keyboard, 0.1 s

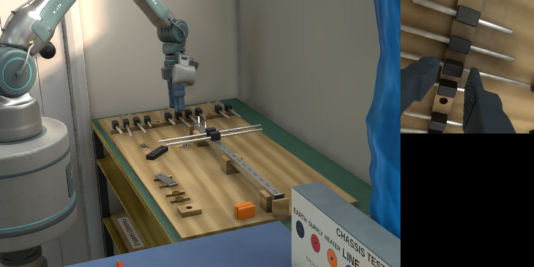R -98 638 2077, 3 100 -9, 34 -9 -94, 37. Base. Camera 707, -2 33 94, 100 5 0

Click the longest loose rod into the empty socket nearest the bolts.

> f6 w1
